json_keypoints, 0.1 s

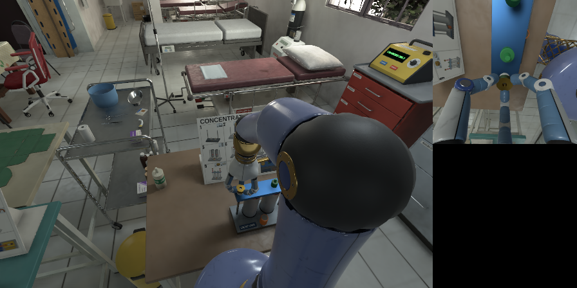R 373 -32 200, -1 0 -100, -91 42 1, 24, tips 0 -20 146, 17 10 145, -18 10 146. Base. Camera 20 133 760, 71 -16 -69, -23 -97 0
{"arm": {"points": [373.9, -32.5, 320.2, 393.3, -41.5, 200.1, 353.3, -23.3, 200.3], "thumb": [0.0, -20.3, 146.0], "index": [16.6, 10.1, 145.4], "middle": [-17.6, 9.9, 145.8]}, "base": [0.0, 0.0, 0.000]}

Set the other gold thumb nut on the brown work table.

{"arm": {"points": [374.8, -32.5, 323.8, 387.9, -37.9, 203.8, 360.5, -27.2, 203.9], "thumb": [0.0, -9.8, 141.5], "index": [5.9, 0.9, 139.5], "middle": [-5.3, 2.9, 139.8]}, "base": [0.2, -0.1, 0.000]}
